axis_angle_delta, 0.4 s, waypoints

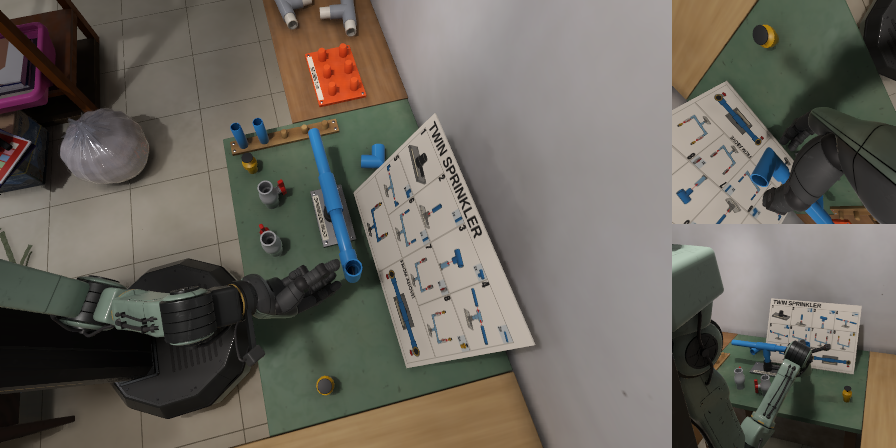R 611 -122 148, 97 24 -8, -7 -7 -100, 78, tips 19 8 149, 30 105 150, 9 105 150, -13 48 80. Base. Camera 595 -270 821, 8 34 -94, 96 -28 -2

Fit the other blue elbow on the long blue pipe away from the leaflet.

position: -0.6 9.1 5.2; rotation: -0.75 -0.18 0.64 24.3; gripper: 7.8; thumb: 0.0 0.0 0.0; index: 0.0 0.0 0.0; middle: 0.0 0.0 0.0; ring: 0.0 0.0 0.0
base: 0.0 0.0 0.0
